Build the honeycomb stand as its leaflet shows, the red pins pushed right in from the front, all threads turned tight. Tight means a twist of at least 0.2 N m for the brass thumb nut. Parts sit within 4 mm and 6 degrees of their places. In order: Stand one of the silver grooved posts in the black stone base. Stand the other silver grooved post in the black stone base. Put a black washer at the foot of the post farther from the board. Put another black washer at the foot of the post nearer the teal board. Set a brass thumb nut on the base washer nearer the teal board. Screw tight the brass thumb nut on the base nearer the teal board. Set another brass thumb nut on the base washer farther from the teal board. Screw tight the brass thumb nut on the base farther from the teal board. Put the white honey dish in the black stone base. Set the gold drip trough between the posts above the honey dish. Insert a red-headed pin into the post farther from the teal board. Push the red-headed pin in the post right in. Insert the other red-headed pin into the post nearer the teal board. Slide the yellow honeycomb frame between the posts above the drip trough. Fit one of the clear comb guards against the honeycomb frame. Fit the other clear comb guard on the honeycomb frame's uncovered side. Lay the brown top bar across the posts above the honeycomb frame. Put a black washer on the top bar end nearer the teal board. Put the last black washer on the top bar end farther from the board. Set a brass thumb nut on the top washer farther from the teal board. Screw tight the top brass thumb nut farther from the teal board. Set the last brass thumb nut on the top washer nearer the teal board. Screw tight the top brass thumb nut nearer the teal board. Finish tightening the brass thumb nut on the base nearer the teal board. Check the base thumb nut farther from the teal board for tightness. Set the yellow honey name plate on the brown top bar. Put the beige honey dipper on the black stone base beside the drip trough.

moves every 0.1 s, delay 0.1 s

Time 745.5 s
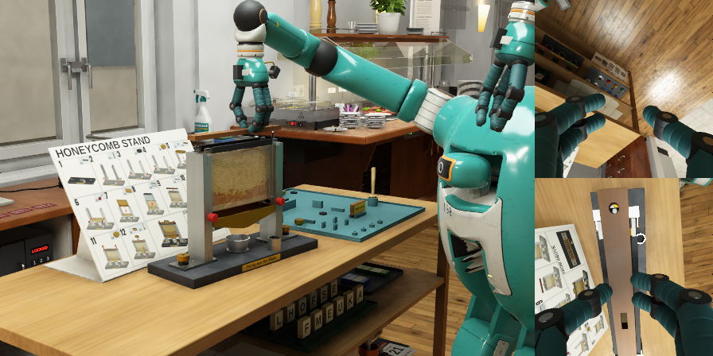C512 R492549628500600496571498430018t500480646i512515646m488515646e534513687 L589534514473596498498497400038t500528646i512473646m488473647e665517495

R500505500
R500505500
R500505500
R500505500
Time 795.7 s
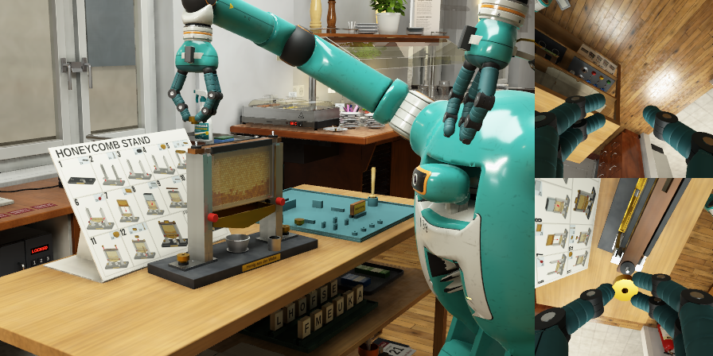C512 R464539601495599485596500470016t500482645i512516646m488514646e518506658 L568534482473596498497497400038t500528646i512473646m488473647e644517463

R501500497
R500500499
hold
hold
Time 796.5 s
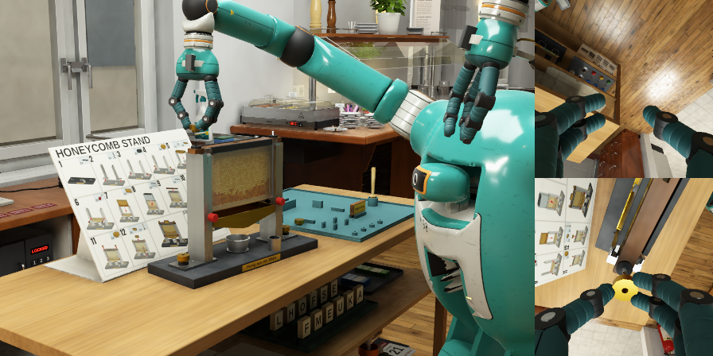C512 R465544599495599485596500470016t500482645i512516646m488514646e518506658 L568534482473596498497497400038t500528646i512473646m488473647e644517463

R500510501
R500508500
R501506500
R501506500
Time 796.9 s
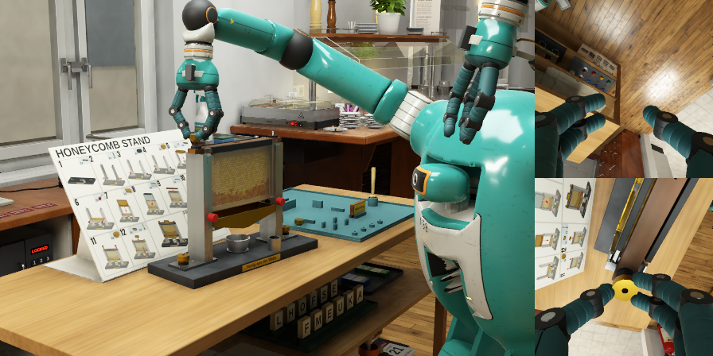C512 R465548599495599485595500470016t500482645i512516646m488514646e517508660 L568534482473596498497497400038t500528646i512473646m488473647e644517463

hold
R500501499
Rt500513496m500490496
Rt500514494i500489496m500489495
R500501499500503499500t500512496i500491497m500491497
R500501501499522497500t500504498i500497499m500497499
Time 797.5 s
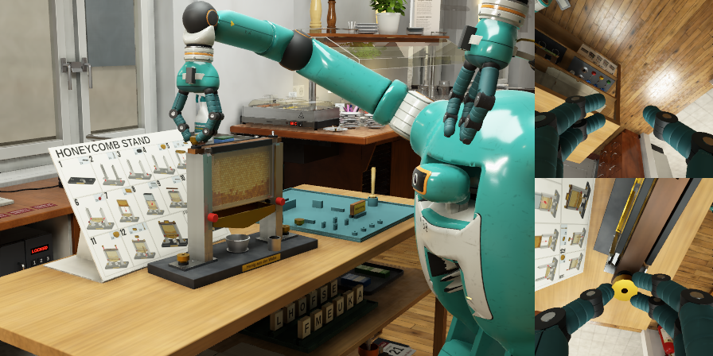C512 R465549599495599485595500470016t500482645i512516646m488514646e517508660 L568534482473596498497497400038t500528646i512473646m488473647e644517463

R499501502498542495500t500501500i500499500m500500501
R500502503498550494500t500501500m500499500
R500501502498552493500t500501500i500499500m500499500
R500501502498552493500e504493499
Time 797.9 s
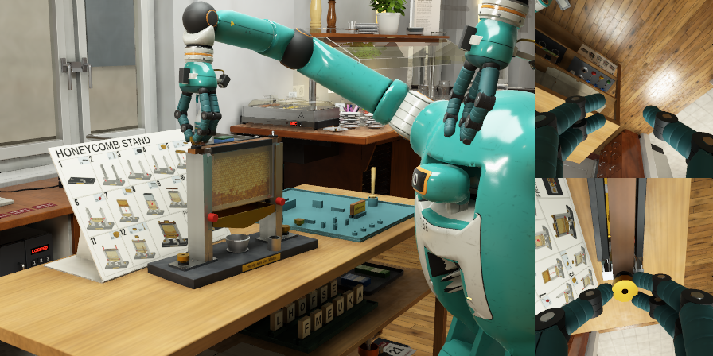C512 R465550600495599485568493427018t500481645i512517646m488515647e518507661 L568534482473596498497497400038t500528646i512473646m488473647e644517463

R500501501497552493500t500497499i500504500m500502499
R500500501497552494500t500495500i500506500m500504499
R500500501498548494500t500494499i500506499
R500499500499530496500t500498500i500503500m500503499
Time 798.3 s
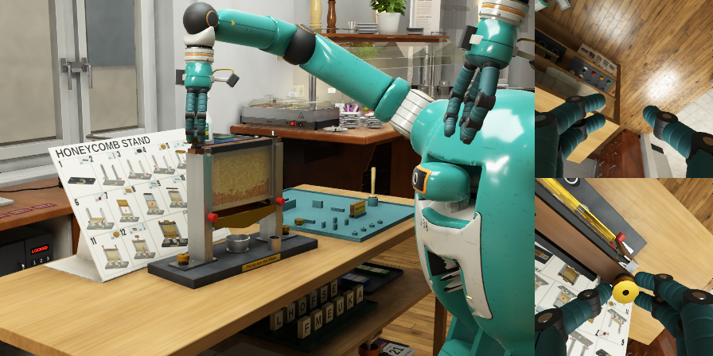C512 R465550600495599485486485402025t500478645i512521646m488519647e520504661 L568534482473596498497497400038t500528646i512473646m488473647e644517463

Ri500501500
R500500500500502500500i500499500m500502500
Ri500499500
hold
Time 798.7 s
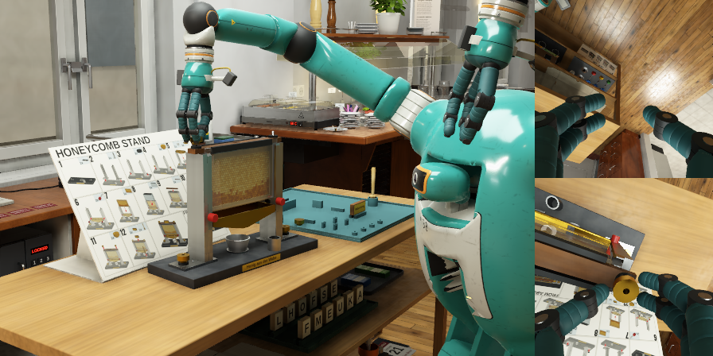C512 R465550600495599486468485406028t500476645i512522646m488521646e520504660 L568534482473596498497497400038t500528646i512473646m488473647e644517463

R500500500500495500500
R501500500501476503500
R501500500502455506500i500501500
R500500500502446507500e498503501
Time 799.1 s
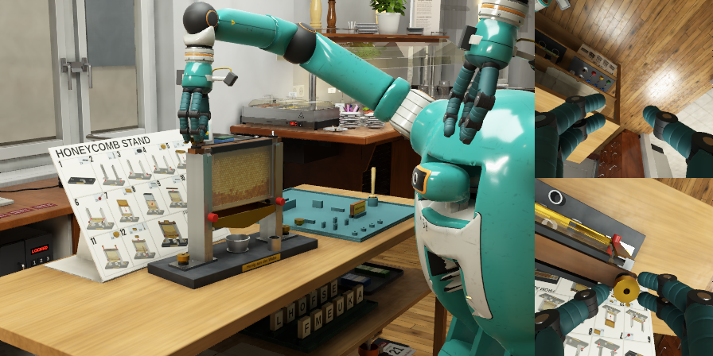C512 R465550600495599485493485401028t500477645i512522646m488522646e519505661 L568534482473596498497497400038t500528646i512473646m488473647e644517463

R499501500503444507500
R499500499503444507500
R500499499503444507500
R500500499502444508500
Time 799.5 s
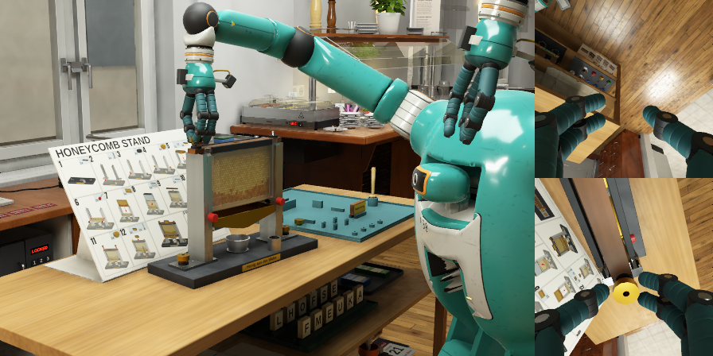C512 R465550600495599485571493430029t500477645i512523646m488522646e518508661 L568534482473596498497497400038t500528646i512473646m488473647e644517463

R500501500502444508500
R500500500503444507500
R499500499503444507500e498503498
R500500499503444507500
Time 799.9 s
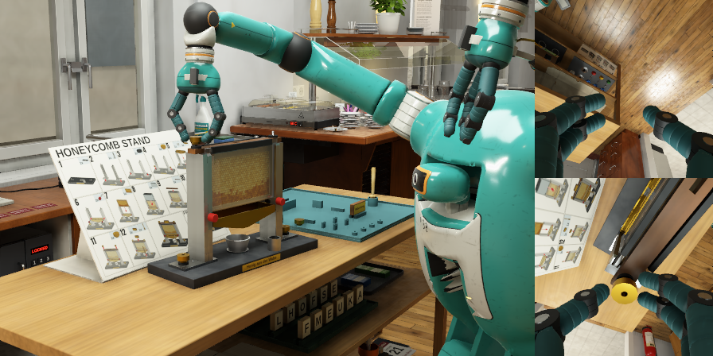C512 R465550600495599485600506507029t500477645i512523646m488522646e517510661 L568534482473596498497497400038t500528646i512473646m488473647e644517463

R500500499503443508500
R500500499503443508500
R501500500503444507500
R501500500503444507500
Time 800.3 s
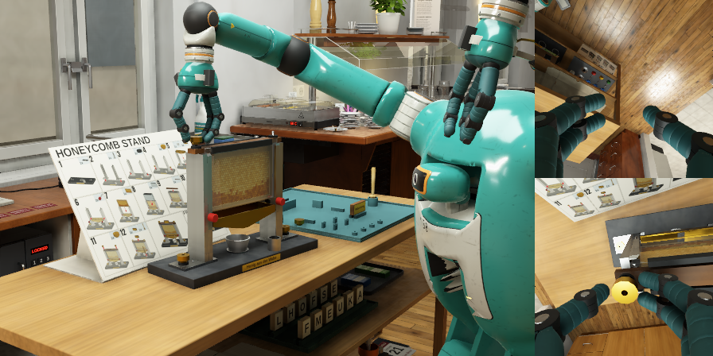C512 R465550599495599486558515580029t500477645i512523646m488522646e515512661 L568534482473596498497497400038t500528646i512473647m488473647e644517463

R501501500502444507500e499503502
R501500499502444507500
R501500500503444507500
R500500500503444508500
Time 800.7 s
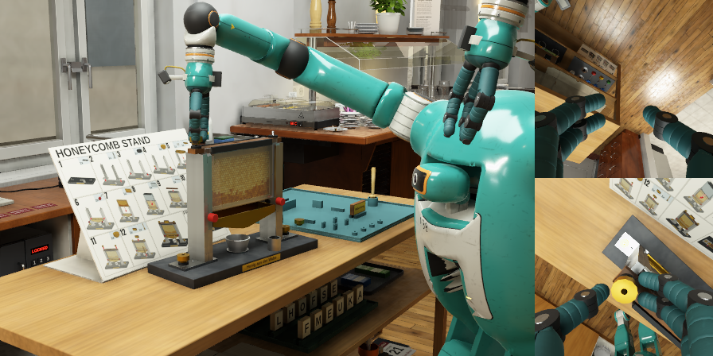C512 R465550599495599485477513596029t500477645i512523646m488522646e515514662 L568534482473596498497497400038t500528646i512473646m488473647e644517463

R500500500502444508500
R500500501503444507500
R501501501503444507500e499502500
R501500500503444507500
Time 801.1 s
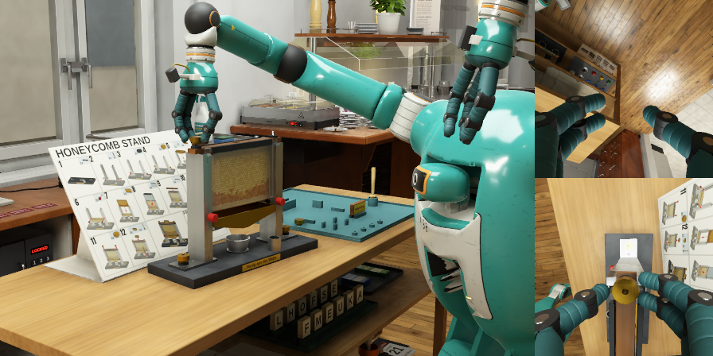C512 R465550600495599485411502546029t500477645i512523646m488522646e514516662 L568534482473596498497497400038t500528646i512473646m488473647e644517463

R500500501503444507500t500503500i500497500m500497500
R499501501503444507500t500504500i500496500m500496500
R499500500502447507500
R500500500501467504500t500501500i500499500m500500501
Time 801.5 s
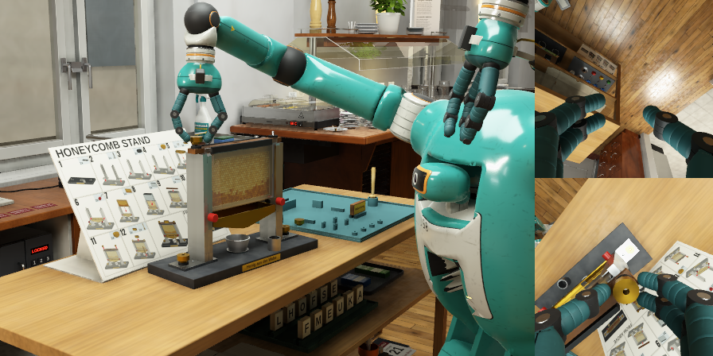C512 R465550600495599485407490464023t500479645i512520646m488519646e513518662 L568534482473596498497497400038t500528646i512473646m488473647e644517463

R501500500500493501500t500503500i500498500m500498500
R501500500499522497500t500507498i500495499m500495499e502495501
R500500500498544494500m500494498
R500499499498554493500
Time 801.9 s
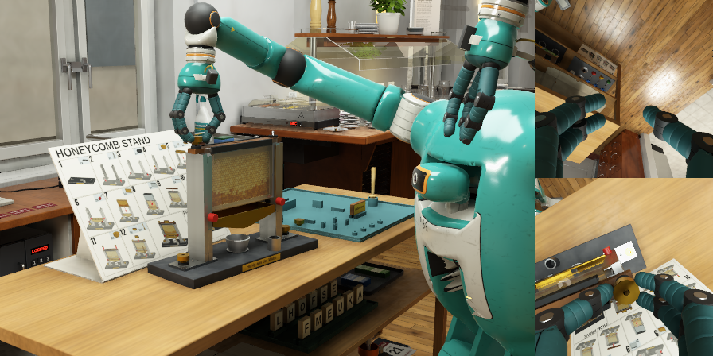C512 R466550600495599485405491469019t500482645i512518646m488518647e513517662 L568534482473596498497497400038t500528646i512473646m488473647e644517463

R500499499497556493500i500496499
R500499500497557493500t500506498i500496499m500495499
R500500500497557493500e502494500
R500500500497556492500
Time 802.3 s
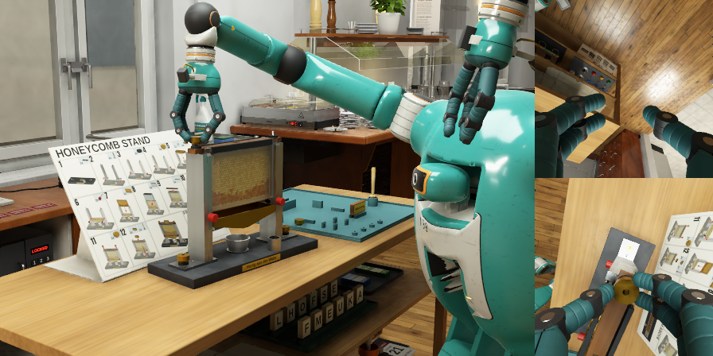C512 R465550600495599485409501541018t500482645i512517646m488518646e514516662 L568534482473596498497497400038t500528646i512473646m488473647e644517463

R500500500497556492500
R499500500497556492500
R500500500497556493500e503493500
R500500500498556493500t500505498i500498499m500497499
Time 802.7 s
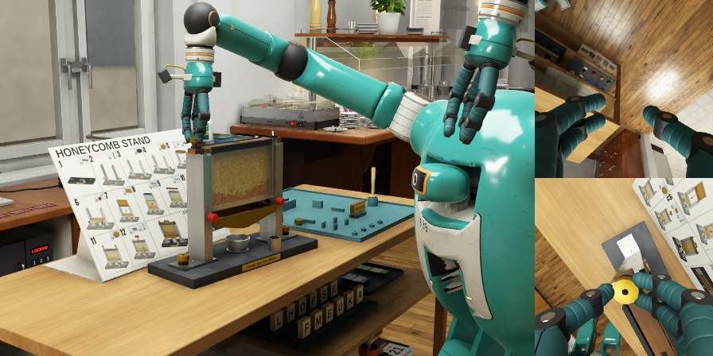C512 R465550599495599485482514597018t500482645i512516646m488517646e515514662 L568534482473596498497497400038t500528646i512473646m488473647e644517463

R500500501497556492500
R500500501497557492500i500499500
R500500501497557493500m500498499
R500499501497556493500t500506498
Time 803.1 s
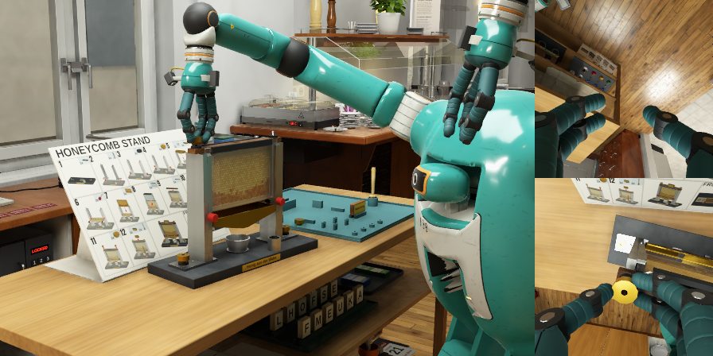C512 R465550600495599485555515582018t500481645i512516645m488516646e516512661 L568534482473596498497497400038t500528646i512473646m488473647e644517463

R500499501497556493500i500498500m500497499e504492500
R500500501497556492500t500507497
R500500501497556492500t500508497i500497499m500496499
R500500501498556493500t500506498i500498499m500497499
